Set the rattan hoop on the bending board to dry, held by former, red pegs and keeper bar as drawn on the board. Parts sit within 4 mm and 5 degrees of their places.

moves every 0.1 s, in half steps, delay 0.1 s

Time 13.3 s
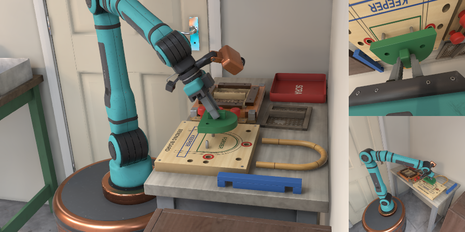C522 R522630558549586487527500596019

R495518492
hold
hold
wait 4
R500496504
hold
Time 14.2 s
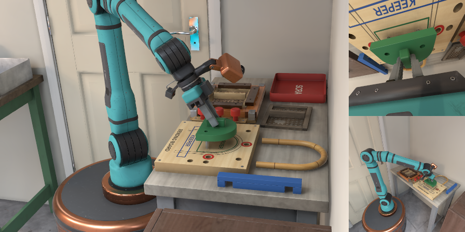C522 R521633557549586485528500596019

hold
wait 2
R498506502
R498514502
R498522502
R498524502
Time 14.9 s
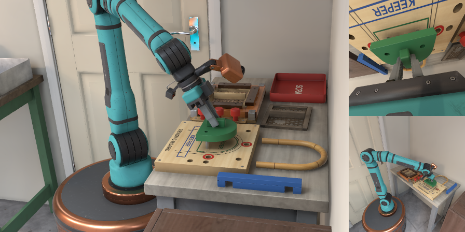C522 R522634557549586485528500596019

R498526502500500502500
R498528502
R498526502
R498522502
hold
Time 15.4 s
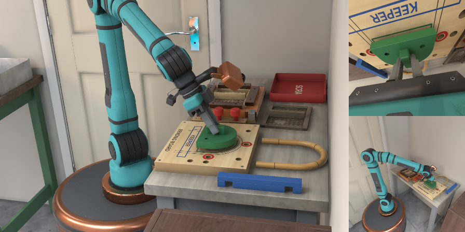C522 R522640558548587486529500596019

R498506502
hold
hold
hold
R498498502500500500521
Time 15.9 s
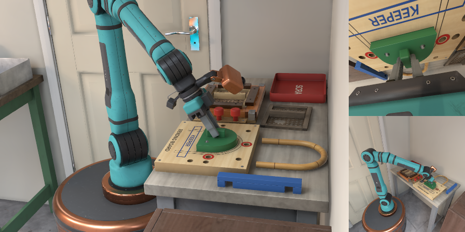C522 R522642558548586486529500596019

hold
hold
hold
R500494502
R500476502
R506454501
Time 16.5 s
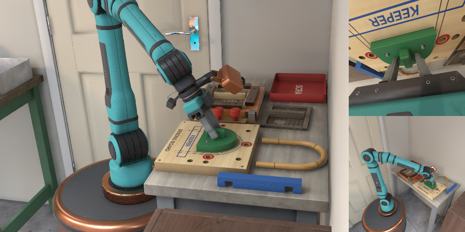C522 R521642558548587486529500596040

R535436507500500498500
R573430511
R612446517500500496500
R639468521498500496503
R651490524497500494500
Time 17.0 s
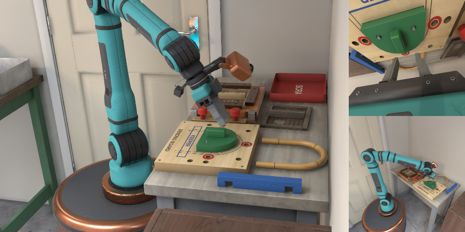C522 R530632559548586486529500596040

R653508526
R641526523499500494500
R622546520499500494500
R586552514
R549546509
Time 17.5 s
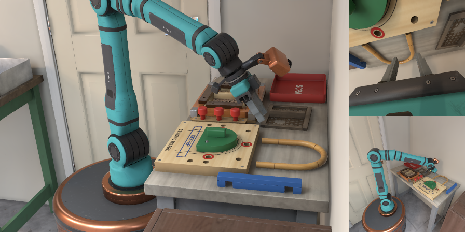C522 R561635563551585485529500596043

R518530504
hold
hold
hold
hold
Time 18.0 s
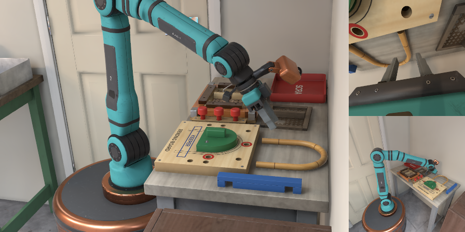C522 R565640564552584485529500596043

hold
R500520502
R500542502
R500564502500498500500
R500568502
R498558502
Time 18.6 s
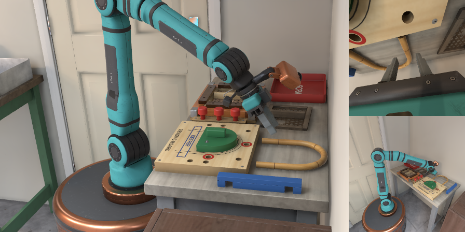C522 R565645564552584485529500596043

R498542502
R498524502
R498512502500500500460
R498504502498500500460
R498500502498500500468
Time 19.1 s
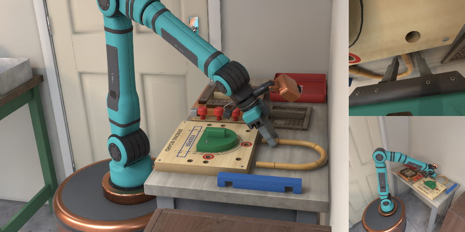C522 R565654564552584485528500596032

hold
R498494502500500500500
R498474502
R500446500
R500404500
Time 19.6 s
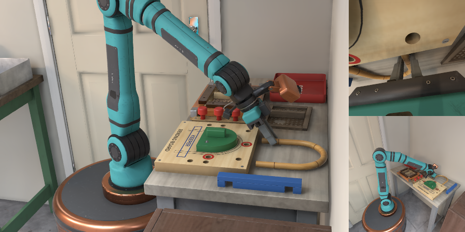C522 R565654564552584485528500596017

R494372503
R463366514
R426380525
R385418537
R359448544
